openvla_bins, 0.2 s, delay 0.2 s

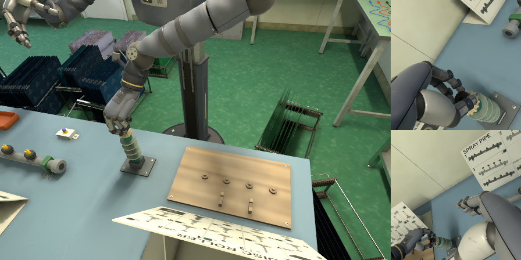R -439 -294 634, 80 60 -2, -59 77 -24, 96, tips 15 -12 123, 21 106 124, 4 106 125, -13 107 122, -28 104 102. L -213 -5 686, 6 70 71, 68 -55 49, 7, tips 39 -38 120, 26 -66 126, 5 -54 121, -10 -43 56, -22 -42 51. Base. Camera 676, -4 -69 -73

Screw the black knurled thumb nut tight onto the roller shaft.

128 128 128 128 128 128 255 128 128 128 128 128 128 128 128 128 128 128 128 128 128 128 128 128 128 128 128 128 1 128 127 128 128 128 128 128 129 128 128 128 128 128 128 128 128 128 128
